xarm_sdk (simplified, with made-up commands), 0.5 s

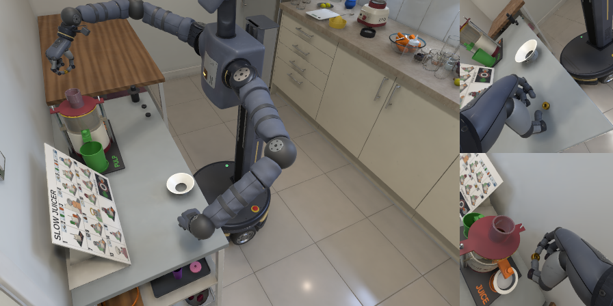R 659 -253 1077, 3 3 -100, 86 51 4, 5, tips 19 33 106, 18 59 109, 7 45 63, -10 43 56, -22 42 51. L 385 479 776, 1 -3 -100, -1 100 -3, 16, tips 17 -25 106, 17 -69 108, 6 -43 74, -10 -40 66, -22 -39 60. Base. Camera 560 1033 1718, -34 -63 -69, -90 44 4
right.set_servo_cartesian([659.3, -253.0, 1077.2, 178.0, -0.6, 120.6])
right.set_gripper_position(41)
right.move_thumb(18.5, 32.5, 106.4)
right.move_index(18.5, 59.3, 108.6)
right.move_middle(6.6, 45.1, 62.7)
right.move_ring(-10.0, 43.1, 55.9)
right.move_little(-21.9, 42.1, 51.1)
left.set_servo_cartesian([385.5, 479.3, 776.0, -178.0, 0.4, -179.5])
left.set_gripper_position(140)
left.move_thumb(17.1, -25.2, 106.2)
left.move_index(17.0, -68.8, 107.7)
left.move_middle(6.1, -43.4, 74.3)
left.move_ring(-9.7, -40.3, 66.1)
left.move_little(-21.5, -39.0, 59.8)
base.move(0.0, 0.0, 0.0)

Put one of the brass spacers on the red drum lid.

right.set_servo_cartesian([729.1, -180.9, 1048.3, 177.7, -0.3, 120.4])
right.set_gripper_position(0)
right.move_thumb(18.8, 50.4, 95.6)
right.move_index(22.1, 40.1, 95.5)
right.move_middle(6.7, 45.2, 62.7)
right.move_ring(-10.1, 43.5, 55.4)
right.move_little(-21.6, 42.1, 51.2)
left.set_servo_cartesian([385.6, 479.5, 775.9, -178.0, 0.4, -179.5])
left.set_gripper_position(139)
left.move_thumb(17.5, -25.4, 106.1)
left.move_index(17.4, -69.0, 107.1)
left.move_middle(6.0, -43.5, 73.8)
left.move_ring(-9.5, -40.3, 66.1)
left.move_little(-21.1, -38.3, 59.4)
